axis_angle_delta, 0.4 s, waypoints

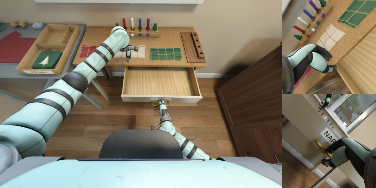R 368 -131 663, 58 0 -82, 82 0 58, 26, tips 13 20 104, 18 59 105, 3 58 105. L 640 84 816, -21 1 -98, -98 5 21, 26, tips 12 -20 105, 18 -58 106, 3 -59 105. Base. Head 0 55. Camera 145 0 1313, 43 0 -90, 0 -100 0

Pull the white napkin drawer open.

right position: -1.2 -0.2 2.2; rotation: -0.22 0.87 0.45 0.1; gripper: 2.6; thumb: 0.0 0.0 -0.1; index: 0.0 0.1 0.0; middle: 0.1 0.1 0.1
left position: 0.3 0.0 0.1; rotation: 0.03 -1.00 -0.01 0.4; gripper: 2.6; thumb: 0.0 0.0 0.0; index: 0.0 0.0 0.0; middle: 0.0 0.0 0.0
base: 0.0 0.0 0.0
